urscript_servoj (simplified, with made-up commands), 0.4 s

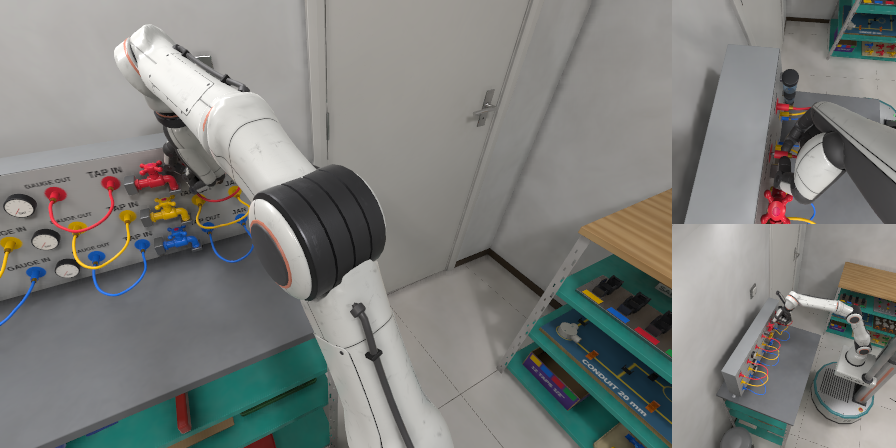R joints -16 23 62 -37 95 103, 742 184 223, 49 50 -72, -14 -76 -63, 0, tips 22 52 153, 26 79 157, 9 64 89, -15 61 80, -31 60 72. Torso joints 366. Base. Head -23 38. Camera 20 123 594, 72 -31 -62, -40 -92 0
servoj([-0.2868, 0.4060, 1.0780, -0.6410, 1.6505, 1.8000])
rq_move(255)
set_thumb([0.022, 0.052, 0.153])
set_index([0.026, 0.079, 0.157])
set_middle([0.009, 0.064, 0.089])
set_ring([-0.015, 0.061, 0.080])
set_little([-0.031, 0.060, 0.072])
set_torso([0.366])
set_base([0.000, 0.000, 0.0000])
set_head([-0.4095, 0.6718])

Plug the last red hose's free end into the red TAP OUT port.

servoj([-0.2846, 0.4217, 1.0500, -0.6476, 1.6669, 1.7858])
set_thumb([0.028, 0.077, 0.141])
set_index([0.032, 0.053, 0.140])
set_ring([-0.015, 0.061, 0.079])
set_little([-0.031, 0.060, 0.073])
set_base([0.000, 0.000, -0.0001])
